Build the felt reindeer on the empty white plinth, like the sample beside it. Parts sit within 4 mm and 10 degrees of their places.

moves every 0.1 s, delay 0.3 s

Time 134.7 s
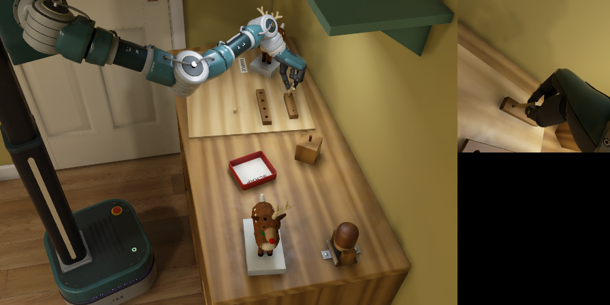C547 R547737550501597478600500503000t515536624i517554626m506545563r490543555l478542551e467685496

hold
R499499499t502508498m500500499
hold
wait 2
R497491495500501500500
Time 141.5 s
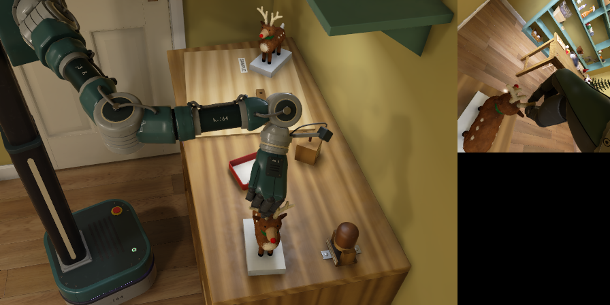C547 R515704401476597496500496400000t516536624i517554626m506545562r490543555l478542551e442659422

hold
R497500501
hold
hold
R498499501
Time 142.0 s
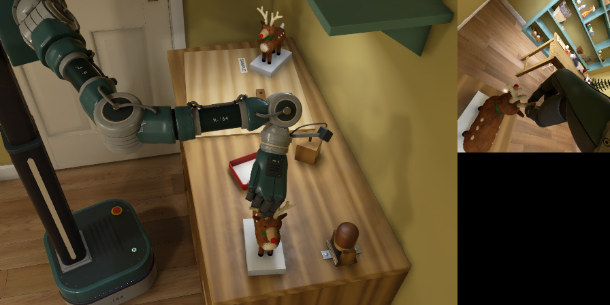C547 R515704401476597496500496400000t516536624i517554626m506545562r490543555l478542551e442659422

hold
hold
Rt500504499i500495499
Rt499500500i500499500
R498498501t500499500i500501500
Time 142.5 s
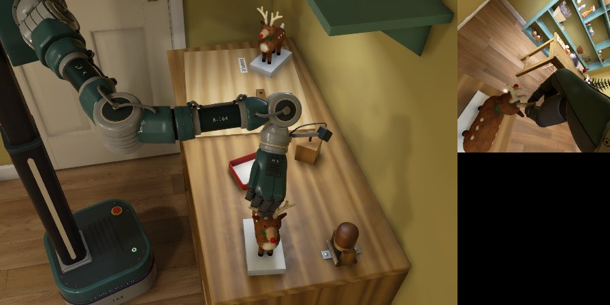C547 R514704402476597496500496400000t516536624i517554626m506545562r490543555l478542551e442658422

Rt501498500
Rt501498500i500502500
Rt501497500i500503500
Rt500492500i499511499m500499504r500500503l500499503
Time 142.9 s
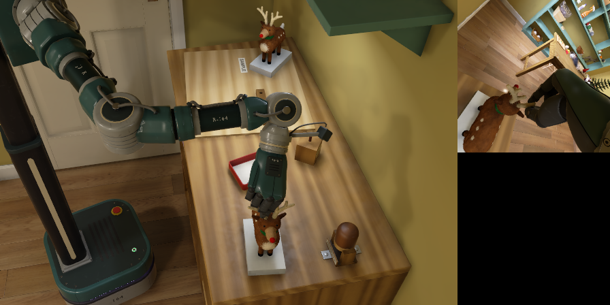C547 R515704402476597496500496400001t515534624i516556626m506545562r490543555l478542551e442658422

Rt500490500i499513499r500499504
Rt499493500m500499508r500498507l501498506
Rt499497500i499505500m500500504r500499504l501499503
R498498500r500500504
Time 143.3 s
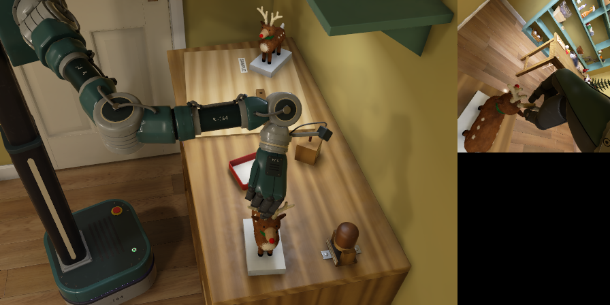C547 R515704402476597496500496400012t516527624i516564625m506544565r490542558l478541553e442658422

R500489501t500495500i500506500m500500502r500500502l500500502
R500478500499500499500t500489500i500511500r500500502
R490470494499499495500t500486500i500514500m500500502r500500502
R478467486498499492500m500500503l500500502
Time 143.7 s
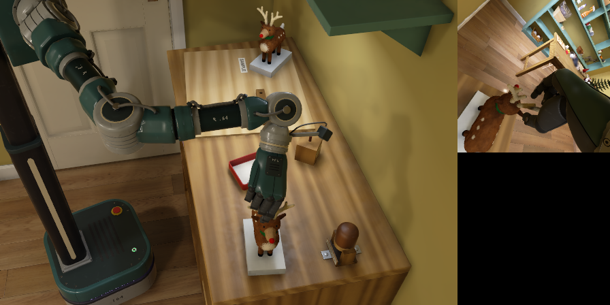C547 R515703402476597496500496400019t515523624i515571626m506544570r490541563l478540556e442658422

R473465476497499489500m500500503
R475467470497499486500i500501500r500499501e461433484
R477475468498499484500l501500501e457442490
R476485468500499483500e456452494
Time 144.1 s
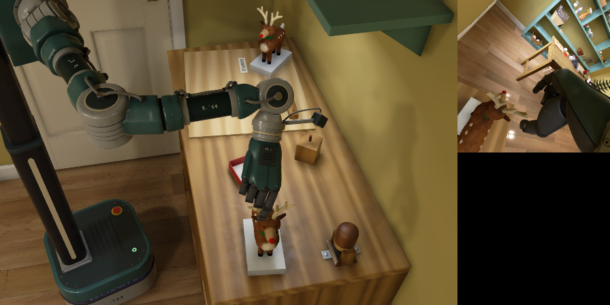C547 R509691396485599493501493400039t515510624i515584626m506543573r490541565l478539559e433641415

R473493471501499483500e455462496
R470497475502499484500e455474496
R470500480503499486500
R473500483503499488500
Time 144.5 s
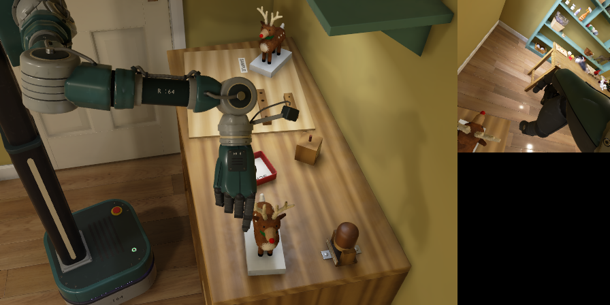C547 R501684383508599492500492400040t515509624i515584626m506543574r490540566l479539560e414620412

R478499487502499491500
R483497490501499494500
R491497495500500497500
hold
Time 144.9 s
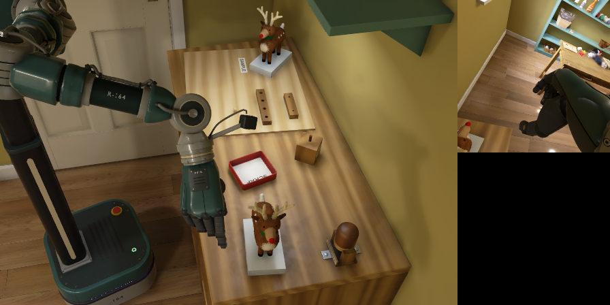C547 R491684375525597496500496400040t515509624i515584626m506543574r490540566l479539560e398614411

hold
hold
hold
R500499502
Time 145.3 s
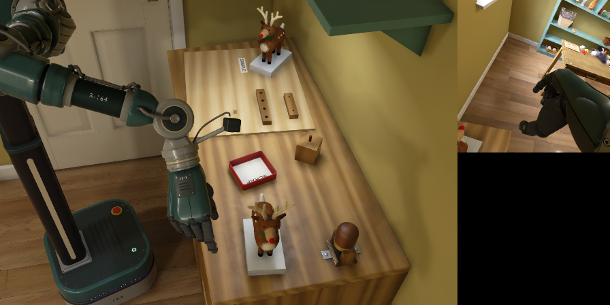C547 R488683374528596496500496400040t515509624i515584626m506543574r490540566l479539560e395613411

hold
hold
R500499502
hold
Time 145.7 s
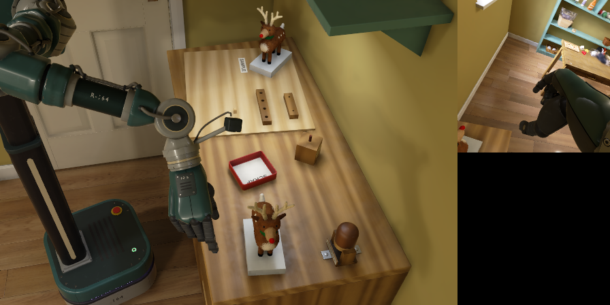C547 R489683374527596496500496400040t515509624i515584626m506543574r490540566l479539560e396613411

hold
hold
hold
hold
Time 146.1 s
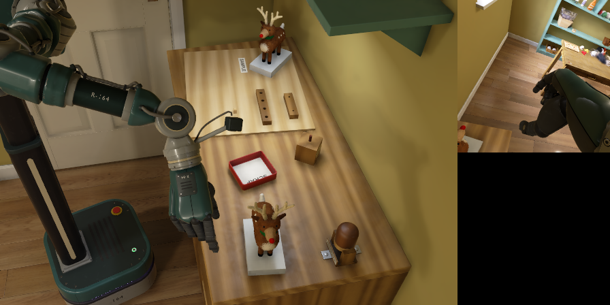C547 R489683374527596496500496400040t515509624i515584626m506543574r490540566l479539560e396613411

done
